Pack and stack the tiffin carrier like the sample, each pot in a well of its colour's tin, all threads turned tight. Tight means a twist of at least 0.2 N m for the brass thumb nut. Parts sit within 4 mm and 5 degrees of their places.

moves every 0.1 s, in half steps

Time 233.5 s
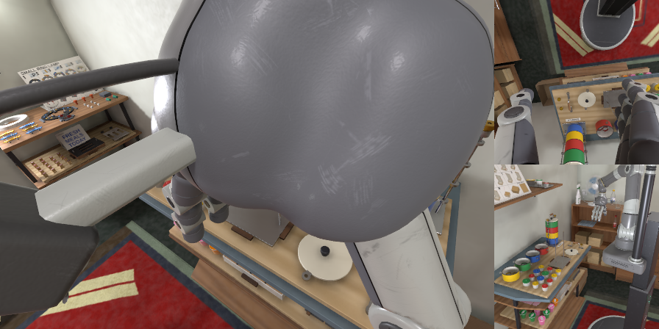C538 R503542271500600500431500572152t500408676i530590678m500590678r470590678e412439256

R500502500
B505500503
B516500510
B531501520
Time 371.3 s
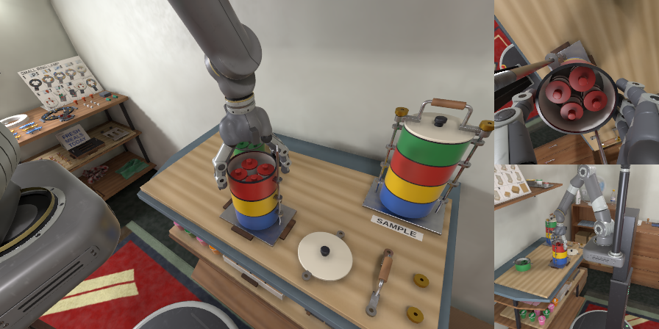C538 R491595364503600503592496539138t500418676i530579678m500580678r470579678e449447322

R500444500
R494442507500502500500
R488458522499504502500
R478476556499508502500
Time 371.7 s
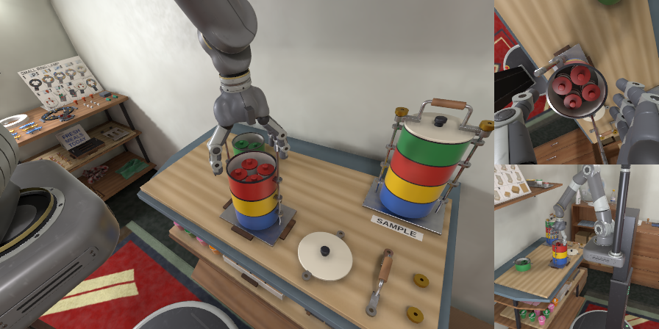C538 R491584365503600503592496538138t500418676i530579678m500580678r470579678e441442318

R467490588498512501500e499506527
R469502610498512501500
R479514619499512502500
R490526620499510502500
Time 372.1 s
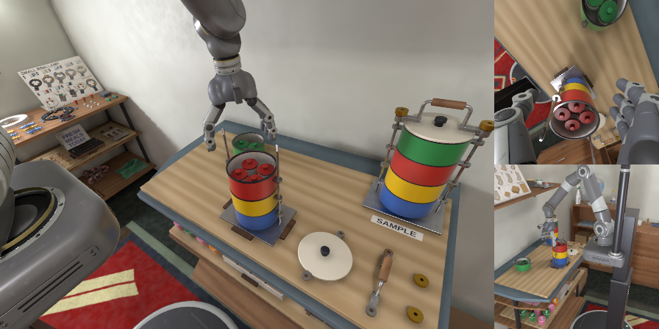C538 R484583389502600501596498528138t500418676i530579678m500580678r470579678e444447329

R494538619499508502500
R498550613499506502500
R501562608
R505570603502504499500
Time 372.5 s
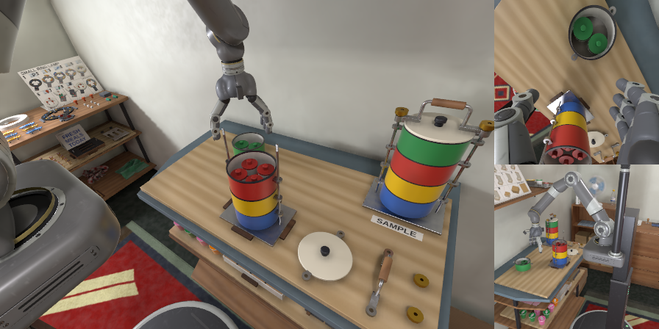C538 R484593414500600499597500524138t500418676i530579678m500580678r470579678e452460348

R505576601502506499500
R504576597502506501500
R505574593502504501500
R504560574502504499500
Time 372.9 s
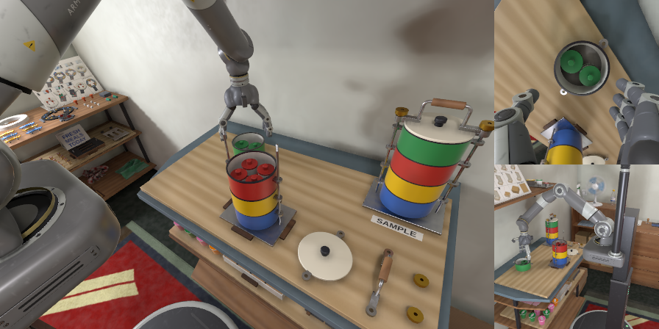C538 R485608434499600499598501520138t500418676i530579678m500580678r470579678e456480366

R503542549
R504522522
R505508505
hold
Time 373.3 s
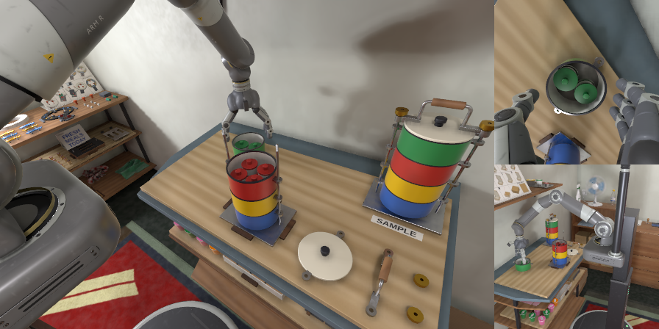C538 R486615443500600500598500518138t500418676i530579678m500580678r470579678e456487371

hold
R501518498
R501534498
R500544500
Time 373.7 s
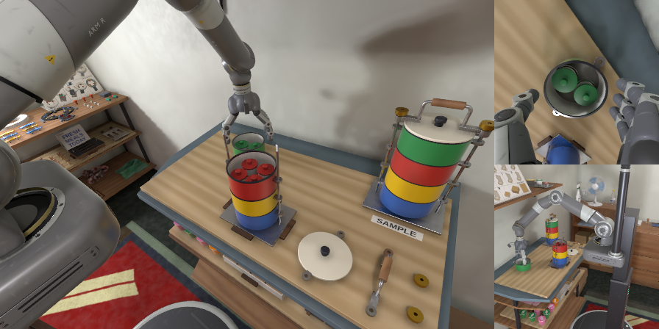C538 R486619443500600500598500518138t500418676i530579678m500580678r470579678e457489372

R500544500t500505500i500495500m500495500r500497499
R500540500t500513500i500487500m500487500r500489499
R500530500m500487500r500489499
R500518500t500505500i500489500m500488500r500488500
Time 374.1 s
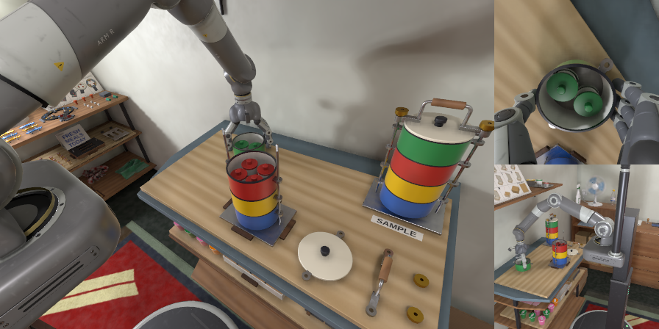C538 R486626443500600500598500518125t500424676i530571678m500572678r470572678e458494374

Rt500503502i500500501m500496502r500499501
Rt500512504i500498502m500492503r500498502
Rt500522504i500494502m500489503r500495502
hold
